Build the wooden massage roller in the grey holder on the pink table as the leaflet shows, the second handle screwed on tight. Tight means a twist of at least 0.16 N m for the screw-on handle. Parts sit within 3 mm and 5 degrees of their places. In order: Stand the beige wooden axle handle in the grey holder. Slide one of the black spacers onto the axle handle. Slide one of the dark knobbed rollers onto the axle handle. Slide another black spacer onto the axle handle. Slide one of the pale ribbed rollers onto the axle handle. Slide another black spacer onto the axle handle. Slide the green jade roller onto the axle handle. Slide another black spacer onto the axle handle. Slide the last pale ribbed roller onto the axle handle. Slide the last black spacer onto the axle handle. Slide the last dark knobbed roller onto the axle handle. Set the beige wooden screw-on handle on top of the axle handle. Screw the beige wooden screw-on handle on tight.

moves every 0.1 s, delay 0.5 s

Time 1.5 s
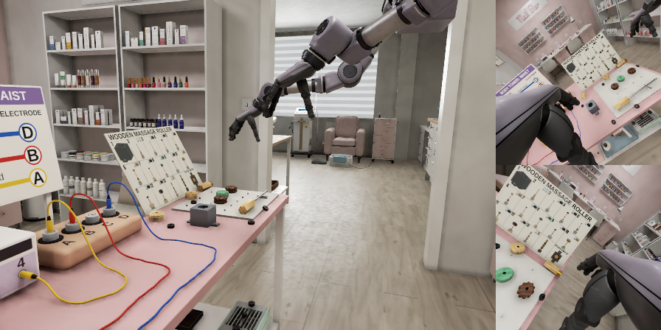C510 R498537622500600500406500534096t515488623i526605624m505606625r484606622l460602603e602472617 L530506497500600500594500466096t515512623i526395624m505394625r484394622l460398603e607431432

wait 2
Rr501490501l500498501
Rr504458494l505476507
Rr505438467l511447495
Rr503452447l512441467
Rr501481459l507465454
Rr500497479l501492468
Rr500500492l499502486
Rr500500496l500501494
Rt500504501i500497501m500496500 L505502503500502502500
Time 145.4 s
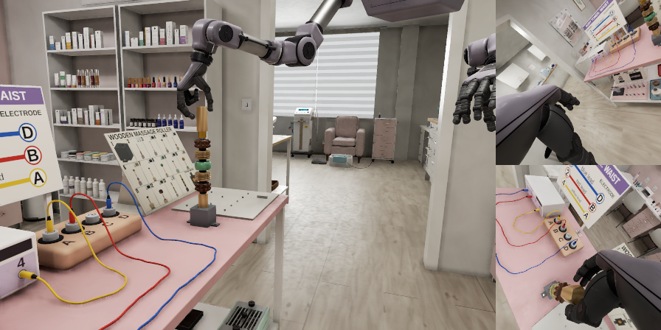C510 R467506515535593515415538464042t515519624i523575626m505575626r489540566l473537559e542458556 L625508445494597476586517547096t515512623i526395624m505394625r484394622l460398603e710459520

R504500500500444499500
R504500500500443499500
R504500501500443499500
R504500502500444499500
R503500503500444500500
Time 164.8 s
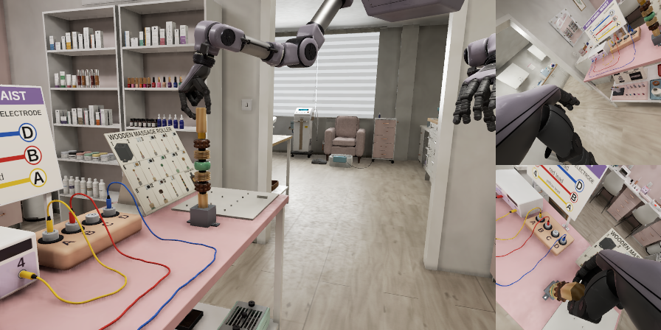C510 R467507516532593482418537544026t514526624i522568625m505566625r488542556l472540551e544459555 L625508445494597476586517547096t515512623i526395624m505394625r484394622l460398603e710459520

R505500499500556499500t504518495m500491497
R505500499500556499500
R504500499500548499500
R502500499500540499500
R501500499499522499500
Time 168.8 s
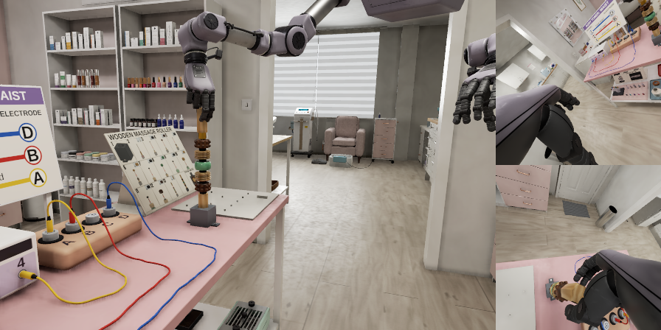C510 R468507515477593530556538426042t515518624i523575625m505575625r489540566l473538559e533450553 L625508445494597476586517547096t515512623i526395624m505394625r484394622l460398603e710459520

R500499501500480500500
hold
hold
R500500500501500500500
hold
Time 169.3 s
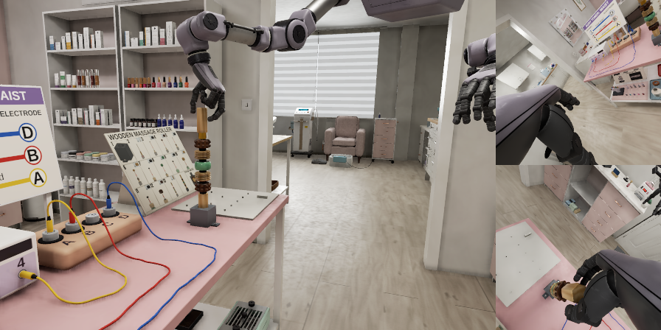C510 R469507515462593501592538498042t515518624i523575625m505575625r489540566l473538559e533447548 L625508445494597476586517547096t515512623i526395624m505394625r484394622l460398603e710459520

hold
R500500500500502500500t500502500i500498500m500499500
Rt500505500i500495500m500496500
R499500500500502500500
Rt500504500i500495500m500496500
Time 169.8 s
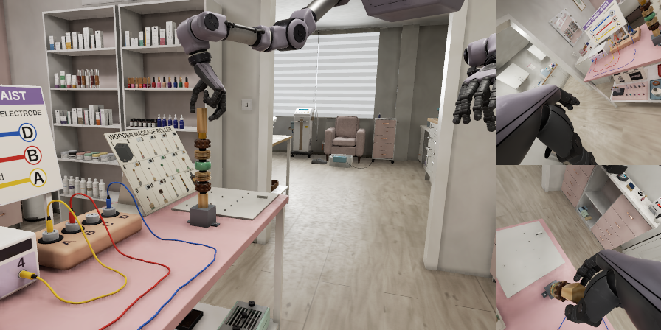C510 R469507516462593499592538504042t515518624i523575625m505575625r489540566l473538559e533447548 L625508445494597476586517547096t515512623i526395624m505394625r484394622l460398603e710459520

R500500500t500504500i500495500m500496500
Rt500504500i500495500m500496500
Rt500501500i500499500m500501500
R500500499500502500500t501513497i500494498m500496498r500500499l500500499
R500500499500512500500t502526492i499488496m500489496r500500497l500500497
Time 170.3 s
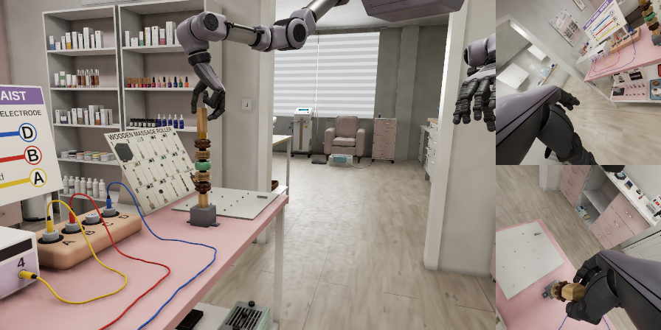C510 R469507516462593500593538501031t515523625i522569626m505570625r489540566l473538559e533447548 L625508445494597476586517547096t515512623i526395624m505394625r484394622l460398603e710459520

R500500498499525500500t504533487i499483494m500484494
R498500497500540500500i499483495r500500497l500500498
R497500497500550501500i499483495m500484494r500500497l500500498
R497500497500554501500m500483494l500500498
R497500498500555501500r500500497l500500498
R496500498500555501500
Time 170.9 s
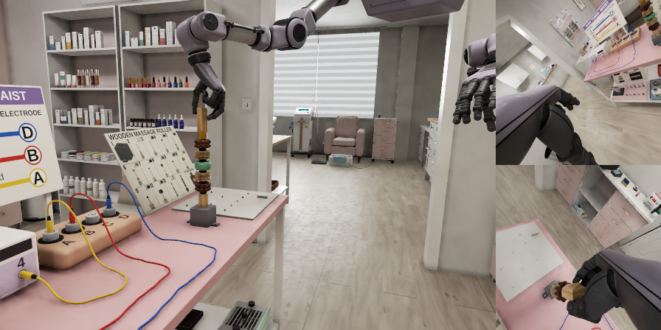C510 R469508515463593507591537483027t514526624i522568625m505569624r489540563l473538557e533447549 L625508445494597476586517547096t515512623i526395624m505394625r484394622l460398603e710459520

R496500499500554501500i499482495r500501497l500501498
R496500500501555501500
R496500501501555501500
R496500501501555501500r500501499l500501498
R496501502501555500500
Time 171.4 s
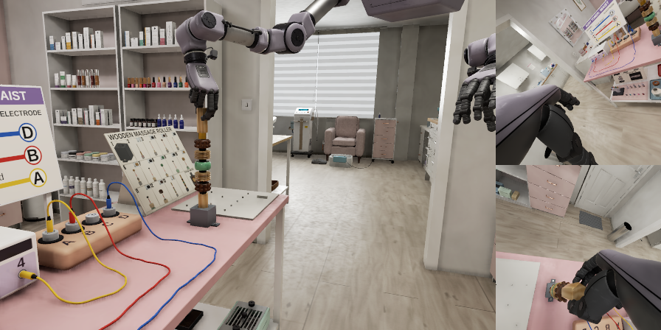C510 R468508515483593533544537418027t514527624i522568625m505570625r489540559l473538554e533451554 L625508445494597476586517547096t515512623i526395624m505394625r484394622l460398603e710459520

R497500503501555500500
R498500504501556500500
R499501504501554500500
R500500504501555499500
R501500504501555499500
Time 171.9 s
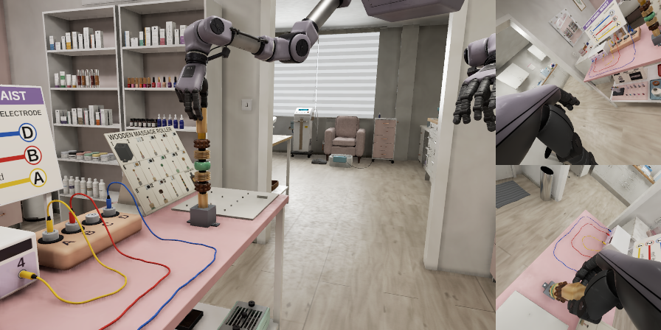C510 R467508515519593531452537420027t514527624i522568625m505570625r488542557l472539552e539457558 L625508445494597476586517547096t515512623i526395624m505394625r484394622l460398603e710459520

R501500503501553499500
R501500502500547499500
R501500502500540499500
R502500502500532499500
R502500501500526498500
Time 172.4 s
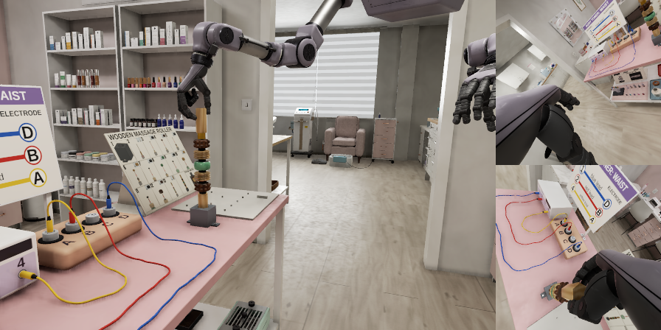C510 R467508516536593495408536511027t514527624i522568625m505569625r488542556l472539551e544460556 L625508445494597476586517547096t515512623i526395624m505394625r484394622l460398603e710459520

R502500501500523498500t507531488r500501499l500501500
R502500500499522499500
R502500500499523499500t510532488
R502500501499524498500
R502500501499523498500
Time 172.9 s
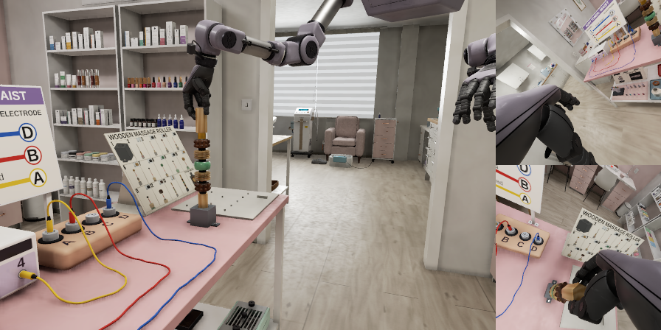C510 R467508516524593473437536569027t512526624i522567625m505570625r488542556l472539551e543458553 L625508445494597476586517547096t515512623i526395624m505394625r484394622l460398603e710459520

R502500501499521499500
R501500500499514499500m500488495
hold
Rt512532487
hold
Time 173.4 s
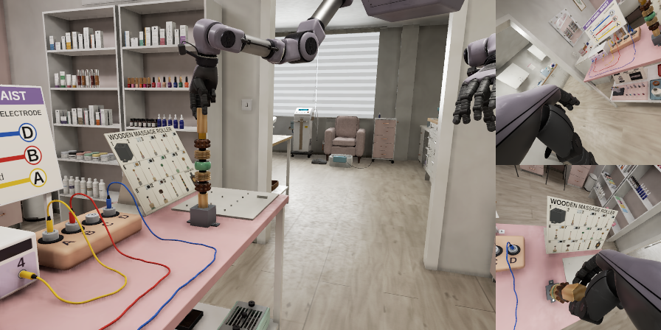C510 R468508516512593466467536587025t512526624i522566625m505567624r488543555l472540551e542456550 L625508445494597476586517547096t515512623i526395624m505394625r484394622l460398603e710459520

Rt510525492i499487496m500490496
Rt504509498i500496499m500497499
Rt500499500i500501500m500501500
R499499500
R499498500
R499490500t501500500i500501500m500502500
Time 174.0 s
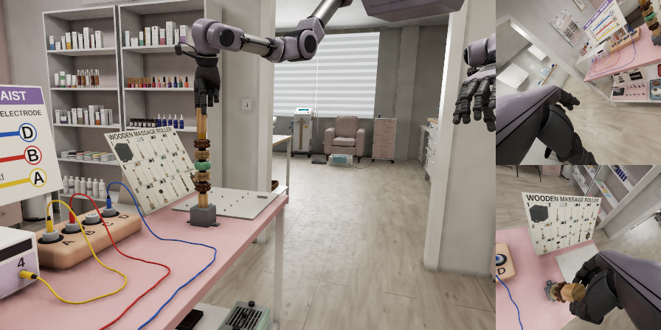C510 R468508516506593464481536591026t510526624i522567625m505566624r488543555l472540551e542455550 L625508445494597476586517547096t515512623i526395624m505394625r484394622l460398603e710459520

R500480500t501498500i500502500m500503500
R501474499501500500500t502493500i501506500m500507501r500499503l500499502
R503474496502501500500t503491500i501509500m500510501r500497506l500499504
R511476483502501500500t503490500i501510500m500512501r500497507l500499504
R520481471t502491501i501509500m500511501r500499506l500499505
R530491463499500500500t502494500m500507500r500500504
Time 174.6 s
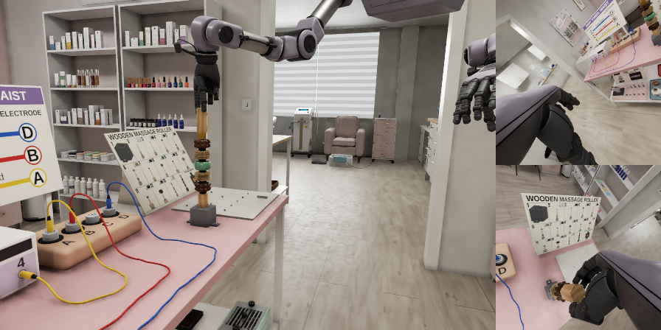C510 R468502517506593464482537591032t511523624i523570625m505570624r488543556l472540551e541455550 L625508445494597476586517547096t515512623i526395624m505394625r484394622l460398603e710459520

R533498462t501497500m500502500r500500503l500499503
R529501469499499499500l500499502
R521500478499499499500
R511500489
hold
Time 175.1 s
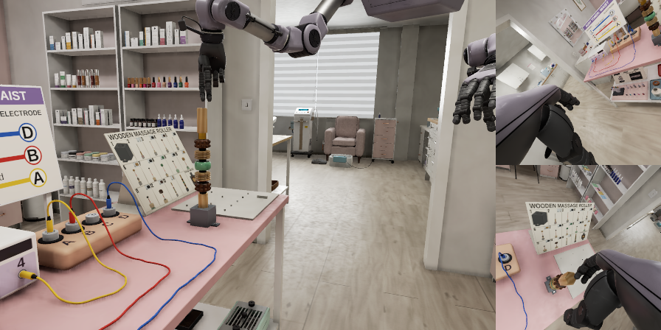C510 R478492503506593464483536592060t515510624i524583626m505585625r489540565l473538558e546452541 L625508445494597476586517547096t515512623i526395624m505394625r484394622l460398603e710459520

hold
hold
hold
hold
hold
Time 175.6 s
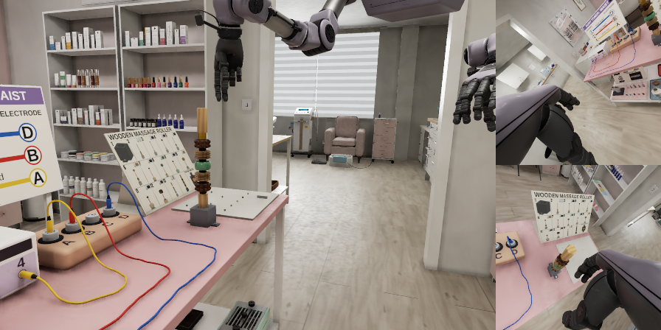C510 R485492495507593464482537591060t515509624i524584626m505585625r489540566l473538559e553451535 L625508445494597476586517547096t515512623i526395624m505394625r484394622l460398603e710459520

hold
hold
hold
hold
hold
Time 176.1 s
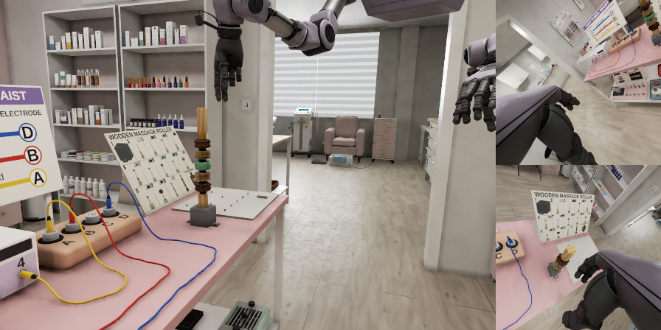C510 R485492495507593464482537591060t515509624i524584626m505585625r489540566l473538559e553451535 L625508445494597476586517547096t515512623i526395624m505394625r484394622l460398603e710459520

hold
hold
hold
hold
hold
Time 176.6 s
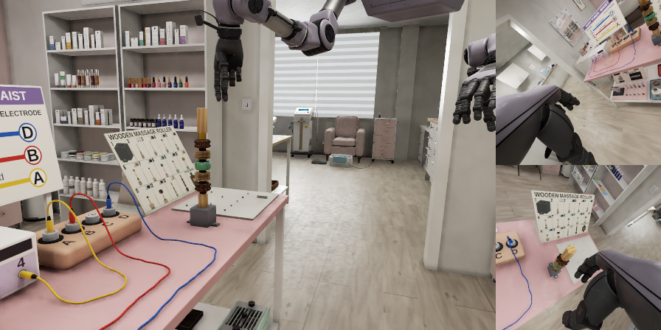C510 R485492495507593464482537591060t515509624i524584626m505585625r489540566l473538559e553451535 L625508445494597476586517547096t515512623i526395624m505394625r484394622l460398603e710459520

done
